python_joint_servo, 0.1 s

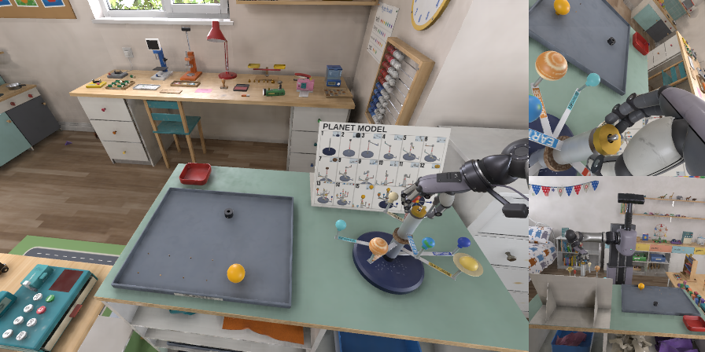R joints 122 88 70 81 -60 -83 -58, 435 -418 1030, -1 0 -100, 61 79 -1, 34, tips 13 16 104, 20 63 106, 5 63 106, -8 34 55. Torso joints 762. Base. Head -8 41. Camera 133 -15 1444, 75 -10 -65, -14 -99 0
arm.servo_j([2.129, 1.535, 1.227, 1.421, -1.042, -1.444, -1.005])
arm.gripper.move(0.034)
arm.move_thumb(0.013, 0.016, 0.104)
arm.move_index(0.020, 0.063, 0.106)
arm.move_middle(0.005, 0.063, 0.106)
arm.move_ring(-0.008, 0.034, 0.055)
torso.move(0.762)
base.move(0.000, 0.000, 0.000)
head.move(-0.139, 0.714)

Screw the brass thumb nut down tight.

arm.servo_j([2.041, 1.356, 1.241, 1.170, -0.885, -1.698, -1.484])
arm.gripper.move(0.035)
torso.move(0.759)
